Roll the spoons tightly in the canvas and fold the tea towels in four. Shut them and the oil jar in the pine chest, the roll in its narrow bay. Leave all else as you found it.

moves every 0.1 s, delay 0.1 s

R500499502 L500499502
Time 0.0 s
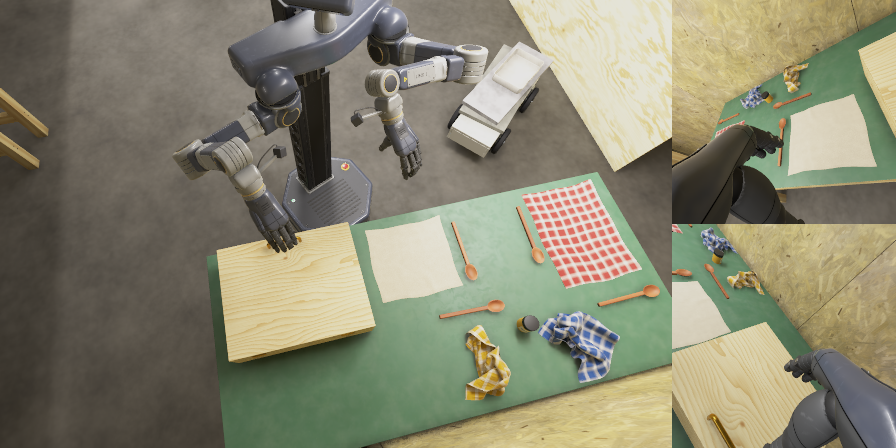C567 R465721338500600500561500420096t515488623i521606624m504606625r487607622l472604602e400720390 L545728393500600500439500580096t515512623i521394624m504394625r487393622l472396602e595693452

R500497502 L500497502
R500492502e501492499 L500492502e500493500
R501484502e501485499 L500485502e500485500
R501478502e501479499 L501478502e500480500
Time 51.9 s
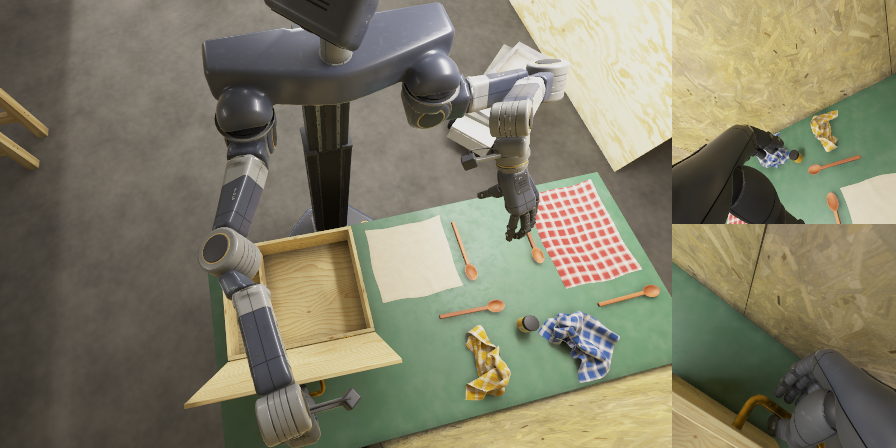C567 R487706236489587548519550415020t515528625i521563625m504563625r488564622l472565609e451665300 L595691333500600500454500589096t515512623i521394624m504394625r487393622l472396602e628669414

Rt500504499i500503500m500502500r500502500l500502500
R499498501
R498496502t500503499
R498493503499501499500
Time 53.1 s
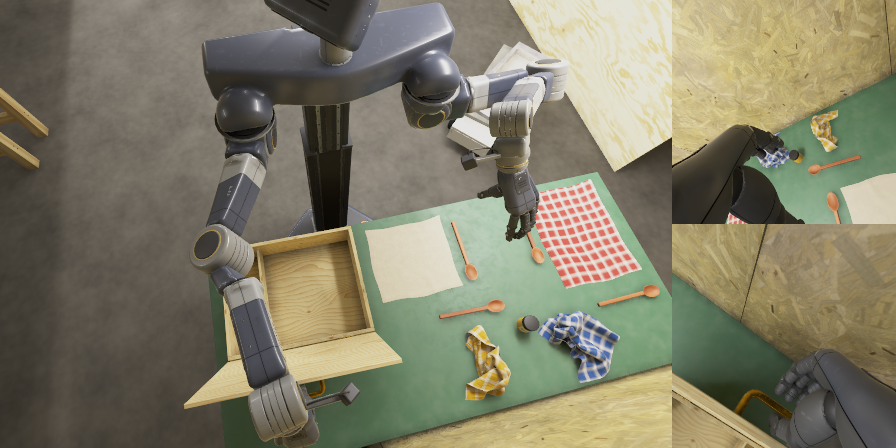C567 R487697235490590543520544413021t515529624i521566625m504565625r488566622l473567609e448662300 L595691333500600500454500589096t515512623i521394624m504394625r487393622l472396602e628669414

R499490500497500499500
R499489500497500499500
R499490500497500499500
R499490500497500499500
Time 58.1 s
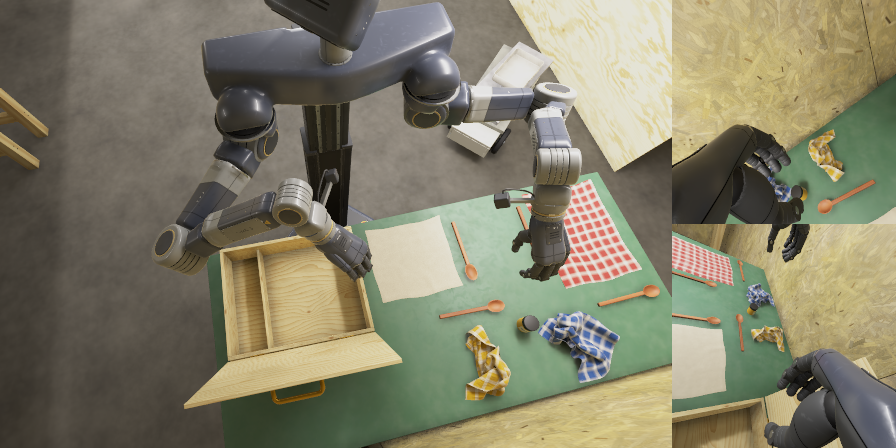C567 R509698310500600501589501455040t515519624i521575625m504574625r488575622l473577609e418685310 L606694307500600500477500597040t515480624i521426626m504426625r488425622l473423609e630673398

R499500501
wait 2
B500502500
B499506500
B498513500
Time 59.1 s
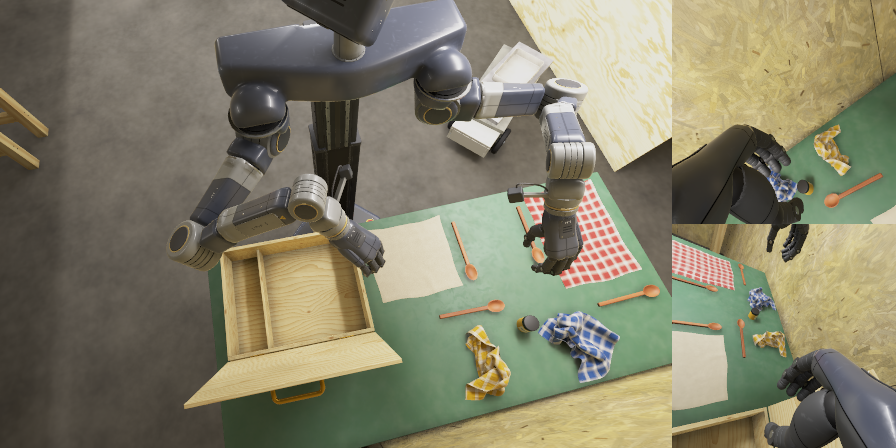C567 R519699313500600501590500455040t515519624i521575625m504574625r488575622l473577609e427685313 L615693311501600500477500597040t515480624i521426626m504426625r488425622l473423609e638673402

B494545501
B493549501
B493554502
B492557502
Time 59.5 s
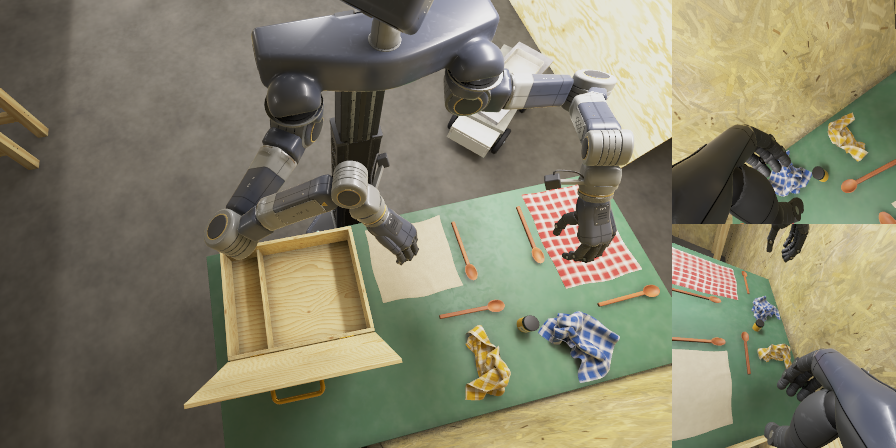C567 R541699322500600501590500456040t515519624i521575625m504574625r488575622l473577609e451685321 L637693320500600500476500597040t515480624i521426626m504426625r488425622l473423609e662673411

B492560502
B491562502
B491564502
B491565502
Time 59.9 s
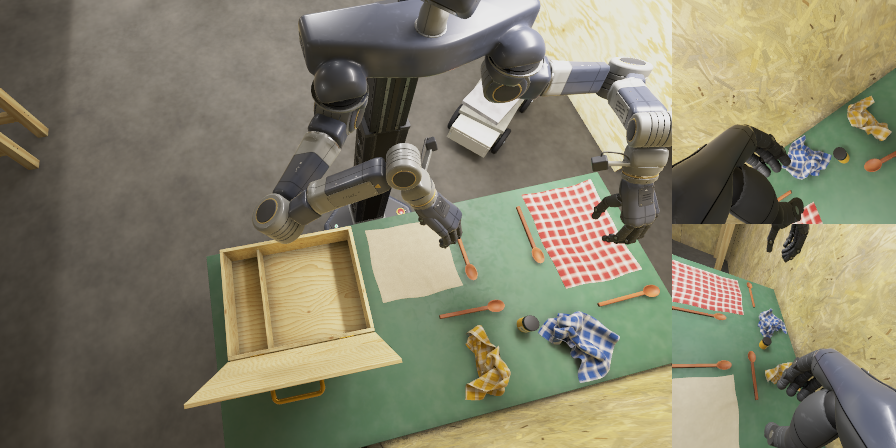C567 R564699331500600501590501456040t515519624i521575625m504574625r488575622l473577609e470685328 L660694329500600500476500597040t515480624i521426626m504426625r488425622l473423609e681673419

B492564502
B492563502
B492561501
B492559501
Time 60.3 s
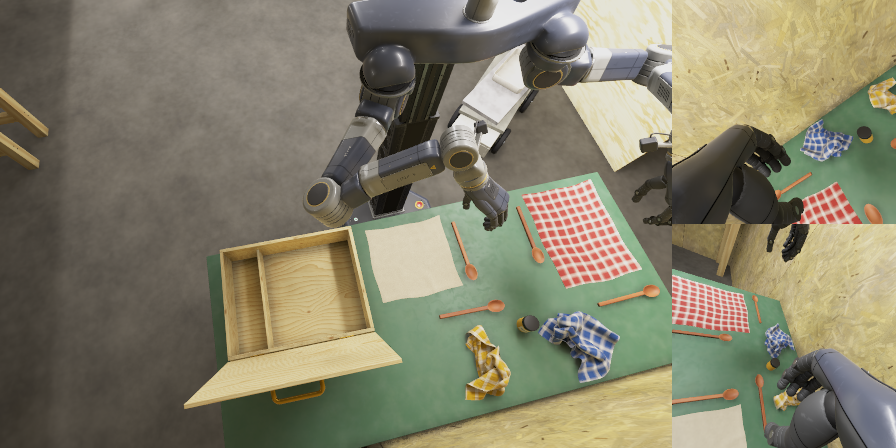C567 R591699341499600500590501457040t515519624i521575625m504574625r488575622l473577609e497685338 L688694340500600500475500597040t515480624i521426626m504426625r488425622l473423609e707673430

B492555502
B493551502
B493547501
B494542501
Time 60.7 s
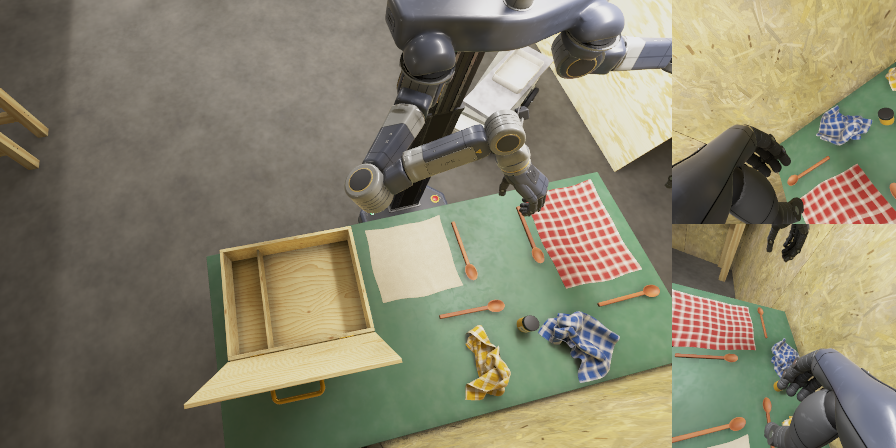C567 R616698351499600500590501457040t515519624i521575625m504574625r488575622l473577609e525685349 L713694351500600500475500597040t515480624i521426626m504426625r488425622l473423609e735673442

B495536501
B496530501
B497524501
B498517501
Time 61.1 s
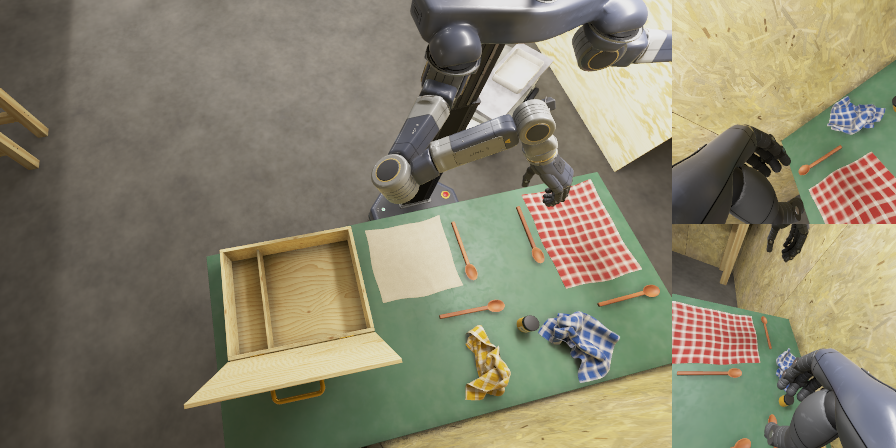C567 R630699357499600500591501457040t515519624i521575625m504574625r488575622l473577609e538685354 L726694356500600500474500597040t515480624i521426626m504426625r488425622l473423609e747673448

B499510500
hold
hold
hold
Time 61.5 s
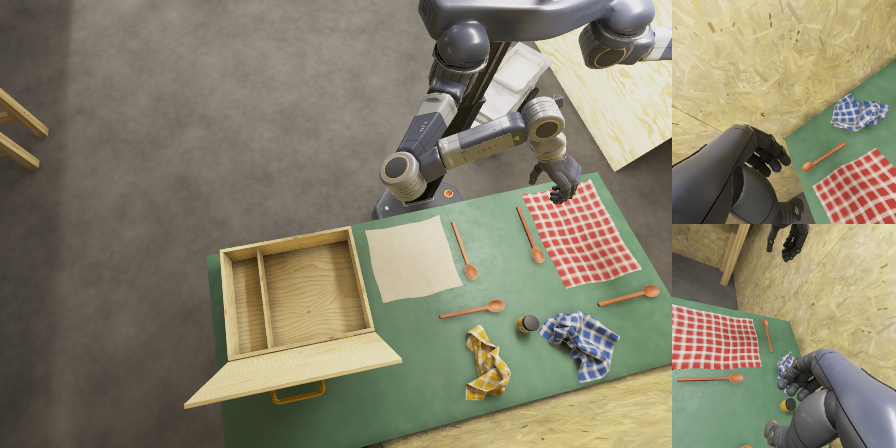C567 R632699357499600500591501457040t515519624i521575625m504574625r488575622l473577609e540685355 L728694357500600500474500597040t515480624i521426626m504426625r488425622l473423609e750673449

hold
hold
L501500502
R500502501 L500502502
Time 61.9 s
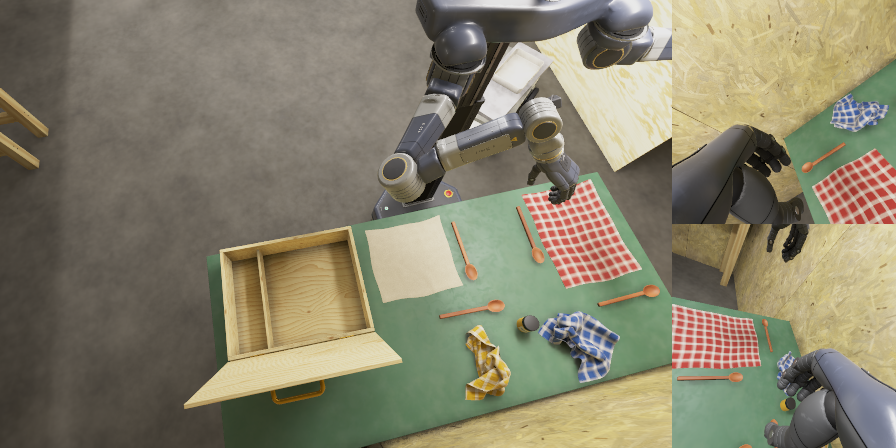C567 R631699357500600500591501458040t515519624i521575625m504574625r488575622l473577609e540685355 L728694357500600500474500597040t515480624i521426626m504426625r488425622l473423609e750673449

R498508501e500509500 L498507501e500508498
R498515501e500516500 L498514500e500516498
R498521501e500521501 L498521500e500521499
R499523501e499523501 L499523501e500521500
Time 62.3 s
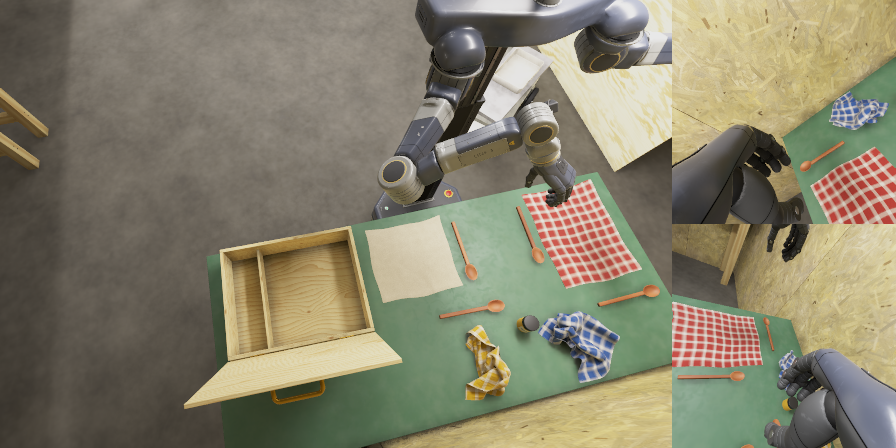C567 R631703357500600500591501457040t515519624i521575625m504574625r488575622l473577609e540689355 L727698357500600500474500597040t515480624i521426626m504426625r488425622l473423609e750677449

R499523501e500523501 L499522502e500522500
R499520501e500521500 L499519501e500521499
R499520501e500521500 L499520501e500521498
R499520501e500521500 L499520501e500521499
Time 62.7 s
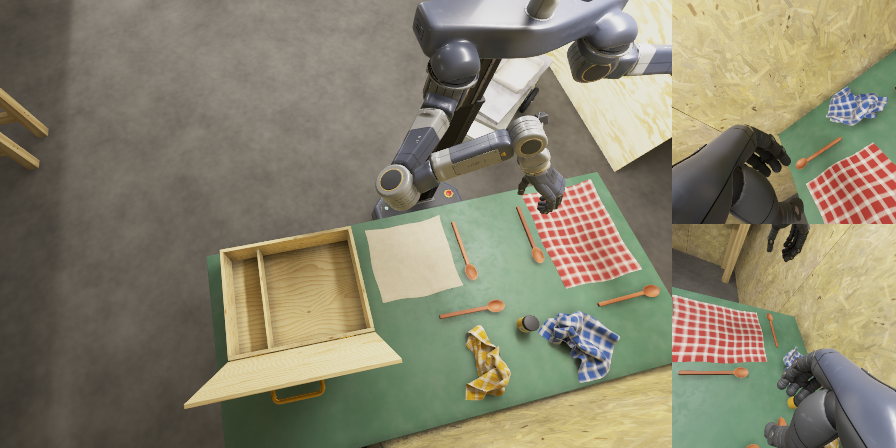C567 R631714357500600501591501458040t515519624i521575625m504574625r488575622l473577609e540698356 L727708357500600500474500597040t515480624i521426626m504426625r488425622l473423609e750687449

R499519501e501520500 L499519501e500519499
R499517501e501518499 L499517501e500518499
R499519501e500520500 L499519501e500520498
R499519501e500520500 L499518501e500520498
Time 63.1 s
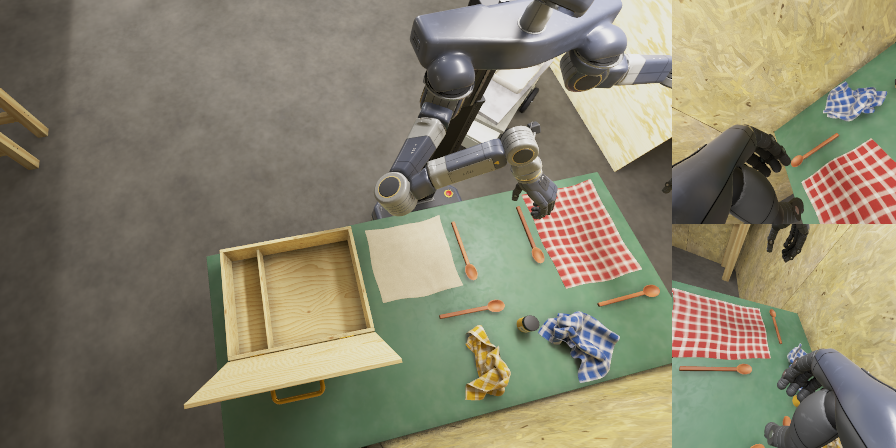C567 R631723357500600500591501457040t515519624i521575625m504574625r488575622l473577609e540709355 L727718357500600500474500597040t515480624i521426626m504426625r488425622l473423609e750698449

R499517501e501518499 L499516501e500518498
R499511501e502514498 L499511501e500514498
R499504501
L499500501
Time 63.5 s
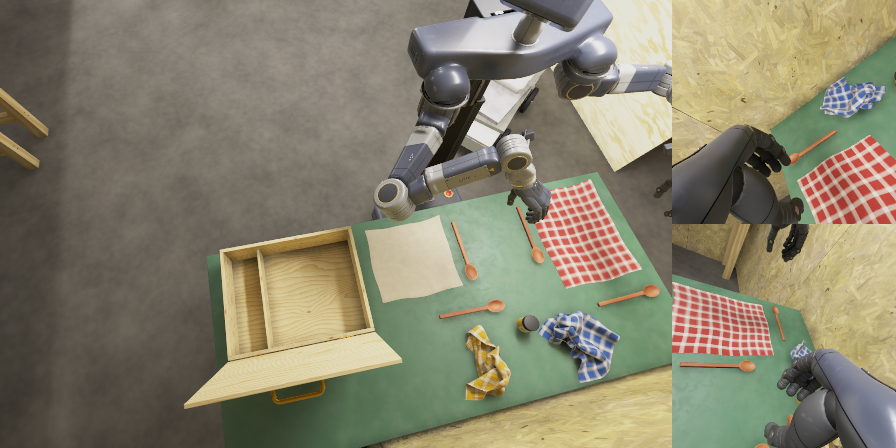C567 R631728357500600500591501457040t515519624i521575625m504574625r488575622l473577609e540715355 L728724357500600500474500597040t515480624i521426626m504426625r488425622l473423609e750703449

hold
hold
hold
R505505501500498500500t500502500i500497500m500498500r500498500l500497500 L501505496i500501500r500503500l500503500
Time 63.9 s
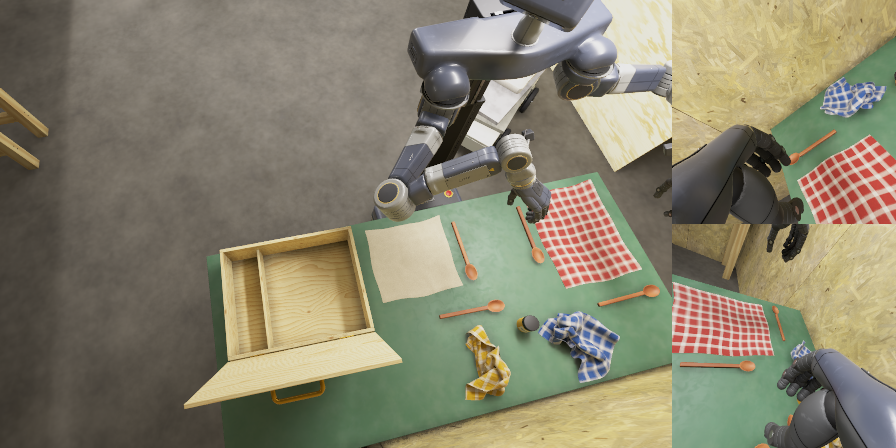C567 R631728357500600500591501458040t515519624i521575625m504574625r488575622l473577609e540715355 L727723357500600500474500597040t515480624i521426626m504426625r488425622l473423609e750703449

R511510502500495500500t501507499i499498500m500499500 L504511489499500500500t500493499i500504499m500502499
R518516503500491500500t500502500i500498500m500498500 L507517482498500499500t500498500i500502500m500502500r500502500l500502500
R523519504500489500500t500508499i500498500m500498500 L509522477497501499500t500491498i500505499m500503499
R525521505500488499500t500498500i500499500m500499500 L509524475t500502501i500500501m500501501
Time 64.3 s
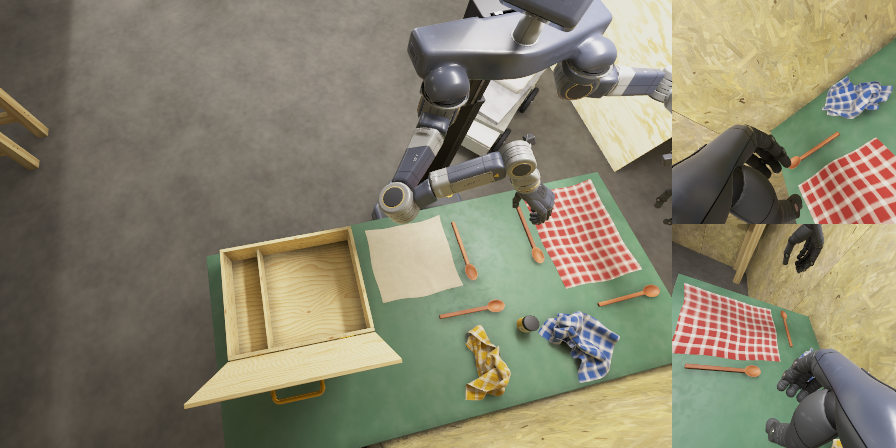C567 R639735358499600501595501469033t515524624i521572625m504572625r488573622l473574609e546719354 L731731350501600498475502597033t515476624i521429625m504428625r488428622l473426609e749708445

R525521505499488499500 L509524476497500499500e498511488
R525521505499488500500 L508524476497500499500i500498500
R525521505500489500500e518507496 L508523476497500499500
R525521504500489499500 L509523475497500499500
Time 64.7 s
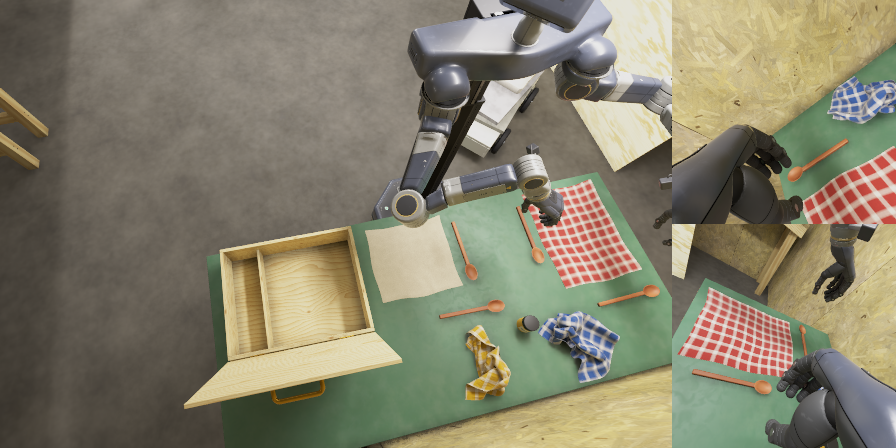C567 R649743360499600500599501484034t515522624i521571625m504572625r488573622l473574609e552723352 L734740340501600495475505597035t515478625i521428625m504428626r488428622l473426609e749712441

R524521504500488499500 L509523475497500499500
R524521505500488499500 L509524475497500499500
R524521505500488499500 L509524476497501499500
R523522504500488499500 L508524476497501499500e494510484
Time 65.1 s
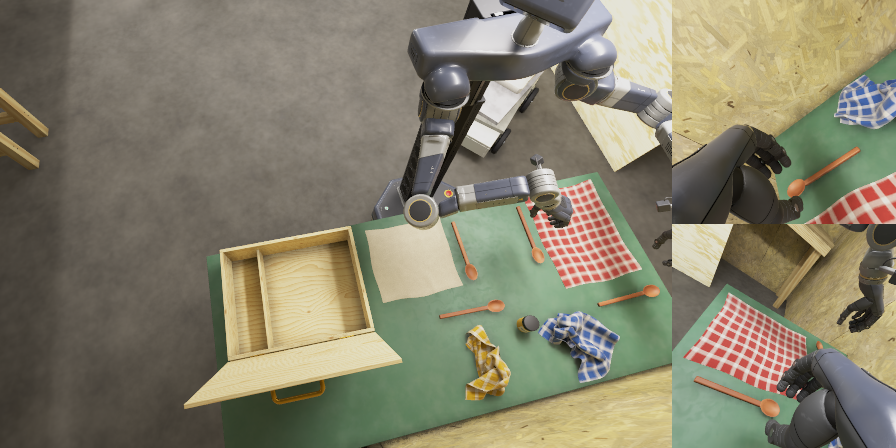C567 R660753361500600500600500502035t515522624i521571625m504572625r488573622l473574609e560727352 L739751328502600491476509597036t515478625i521428625m504428626r488428622l473426609e747718435

R521523504500489500500 L508524477497500499500e493510484
R517525504499491500500 L508524479497500499500e492512484
R514527503499494499500 L507526481497500499500e492512486
R511529503500497499500 L504529484e492512487
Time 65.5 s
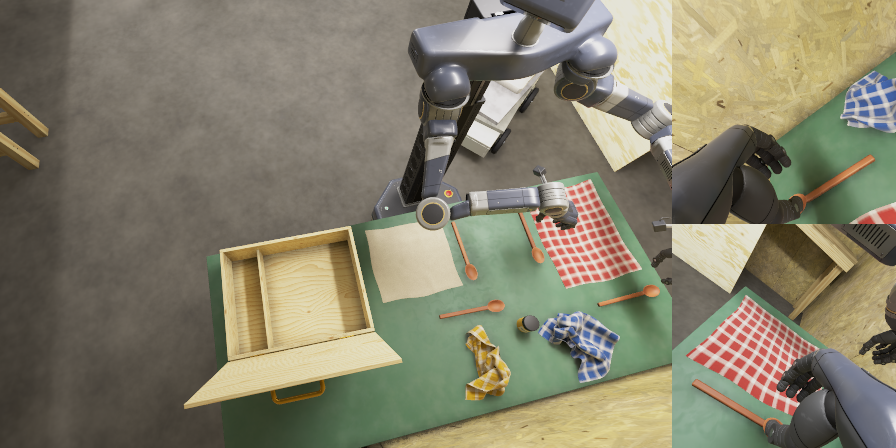C567 R669763363499600500598501517035t515522624i521571625m504572625r488573622l473574609e569730352 L743762318503599488477513596036t515478625i521428625m504428626r488428622l473426609e744723428

R507530503 L503531488499500500500e492511488
R505531502 L503533491
R504531502 L502532493
R503526502 L501527495
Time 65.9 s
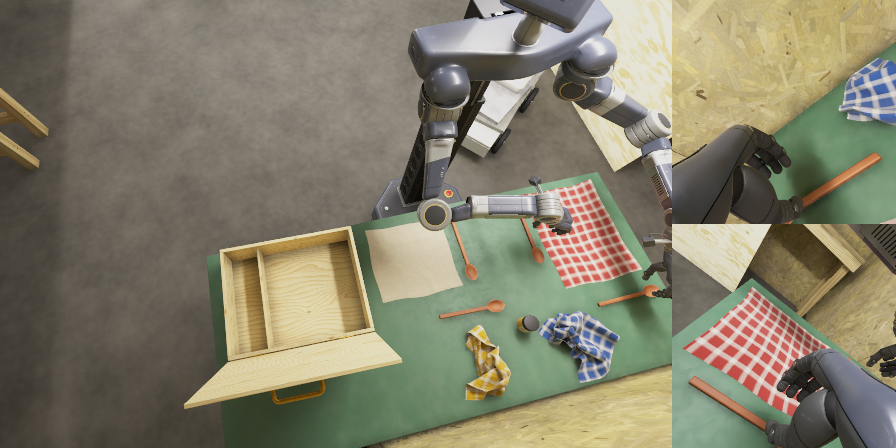C567 R673779364500600500598500519035t515522624i521571625m504572625r488573622l473574609e572738356 L745778312503599487477513596036t515478625i521428625m504428626r488428622l473426609e739730423

R502518501e501505503 L500519497
R500509501 L499509499
L498502501
hold
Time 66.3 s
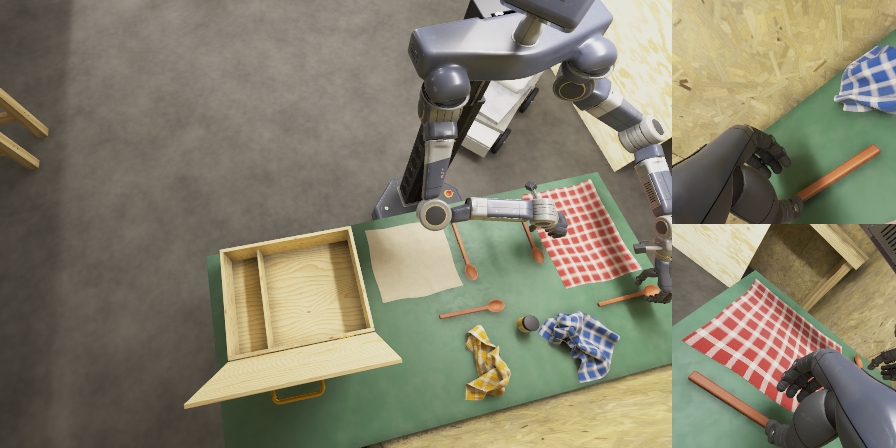C567 R674784364500600500598500519035t515522624i521571625m504572625r488573622l473574609e572740357 L746784311503599487477514596036t515478625i521428625m504428626r488428622l473426609e738732422

hold
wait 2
L499498500
hold
hold
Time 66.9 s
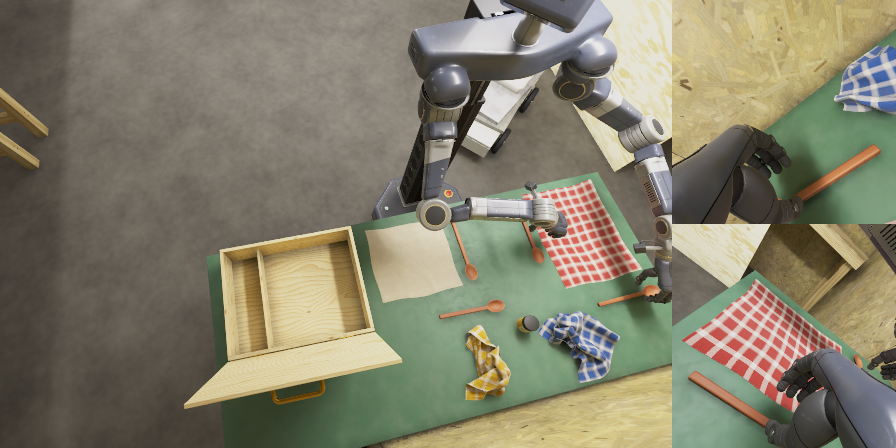C567 R674784364500600500598500519035t515522624i521571625m504572625r488573622l473574609e572740357 L746784311503599487477514596036t515478625i521428625m504428626r488428622l473426609e738732422

hold
R499503501 L499502500501500500500
R498507501 L499507499
R498512500 L499512498502499501500
R497515499 L499515498503499501500
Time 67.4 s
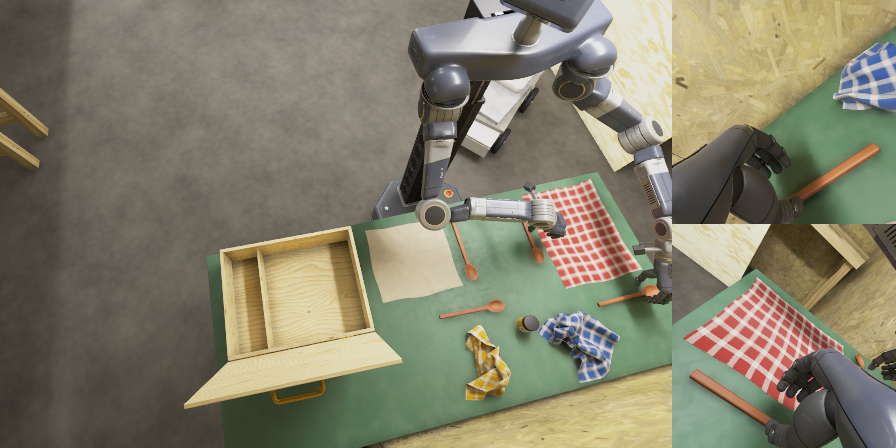C567 R674786364500600500598500519035t515522624i521571625m504572625r488573622l473574609e572740357 L746786310503599488476512596036t515478625i521428625m504428626r488428622l473426609e737732421

R497517500 L498516498504499500500
R497516500 L499516498504499500500
R498513501 L499513499503500501500
R498509501 L499509500502500501500
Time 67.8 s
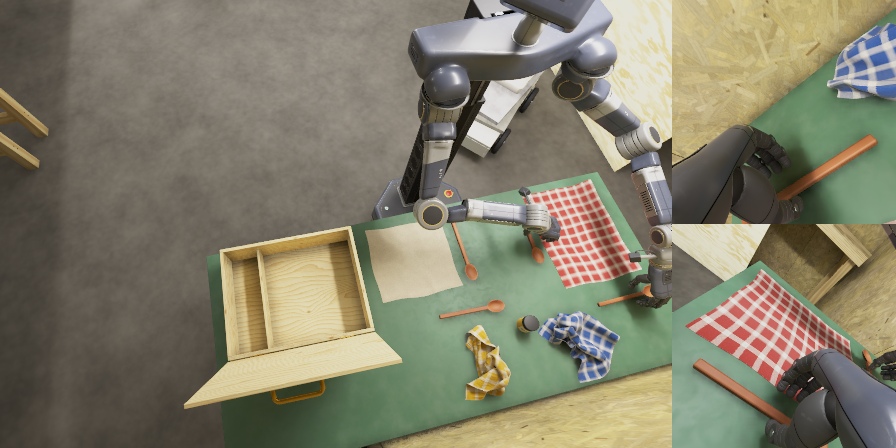C567 R673793363500600500598500519035t515522624i521571625m504572625r488573622l473574609e571744360 L746793309502600494475506597036t515478625i521428625m504428626r488428622l473426609e734733416

R499505500 L499504500
hold
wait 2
L499499501
R499500501 L499500501
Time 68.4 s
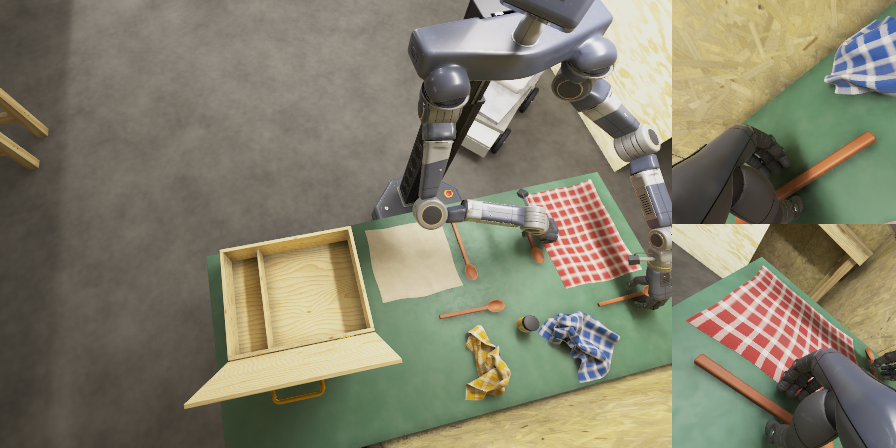C567 R673795363500600500598500519035t515522624i521571625m504572625r488573622l473574609e571745361 L746795309501600495475505597036t515478625i521428625m504428626r488428622l473426609e733734415

R499502501 L499501501
R498502501 L499502501
R498502501
R499502501 L499501501
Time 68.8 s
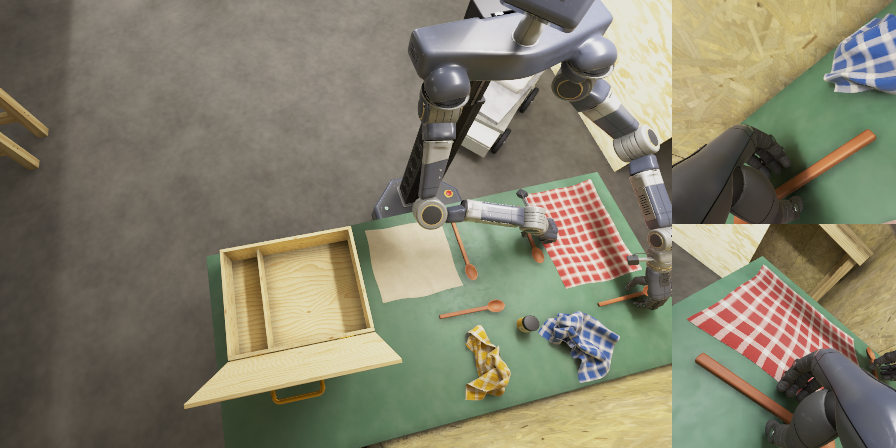C567 R673796363500600500598500519035t515522624i521571625m504572625r488573622l473574609e571745361 L746796309501600495475505597036t515478625i521428625m504428626r488428622l473426609e733734414

R499502501499500500500 L499501501
R499502501 L498501501
R499502501 L498501501
R499502501 L499501501
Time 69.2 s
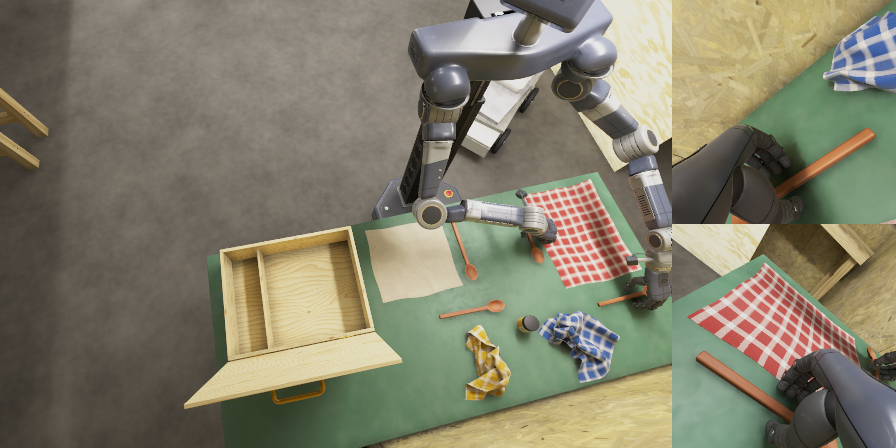C567 R673797363500600500598500519035t515522624i521571625m504572625r488573622l473574609e571746361 L746797309501600495475505597036t515478625i521428625m504428626r488428622l473426609e733735414

R499502501 L499502501
R498502501
L499502501
R499502501 L499503501
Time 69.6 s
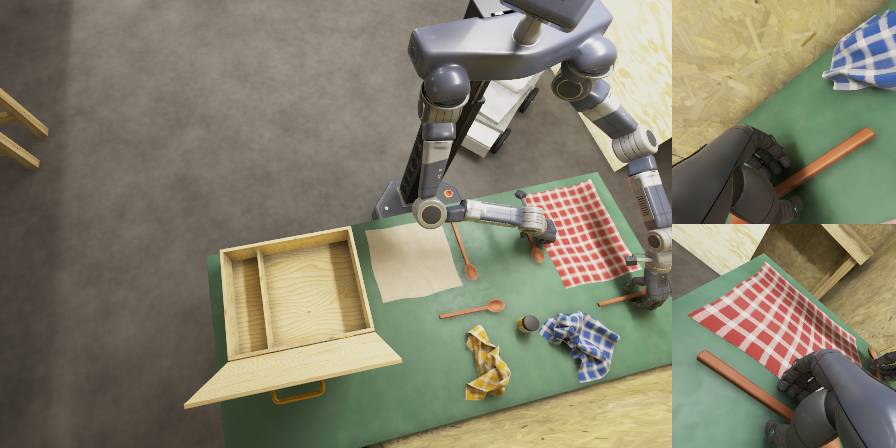C567 R673798363500600499598500519035t515522624i521572625m504572625r488573622l473574609e571746362 L746798309501600495475505597036t515479625i521428625m504428626r488428622l473426609e732735414

R499503500 Le500499498
R499500500 L499499500
Rt500500501i500501501 L499499501
hold
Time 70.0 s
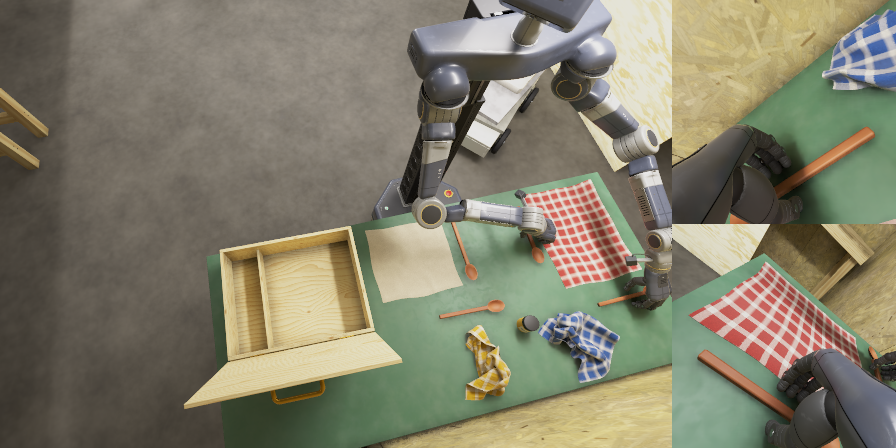C567 R673798363500600500598500519035t515521624i521571625m504572625r488573622l473574609e571746361 L746798309501600495475505597036t515479625i521428625m504428626r488428622l473426609e733734414

hold
hold
Rt499500500
R499500500t499506500i500494500m500495500r500495500l500494500 Lt500494500i500504501m500506500r500505500l500505500
R499499500 L499498501
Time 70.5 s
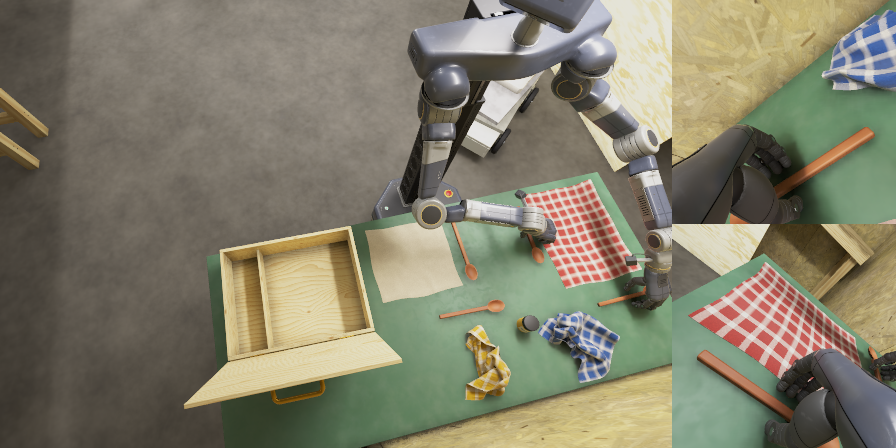C567 R673798363500600500598500519034t515522625i521571626m504572625r488573622l473574609e571746361 L746798309501600495475505597035t515478625i521428625m504428626r488428622l473426609e733734414

R499498500t500506499i500493499m500495500r500495500 L499497501i500505500m500506499r500505500l500505500
Rt500506499i500493499m500495500r500495500l500495500 Lt500495500i500507500m500506500r500505500l500505500
R498498501t500505500i500494500m500495500r500495500l500495500 Lt500495500i500507500m500506500r500505500l500505500
Rm500495500r500495500 Li500506500m500505500r500505500l500505500
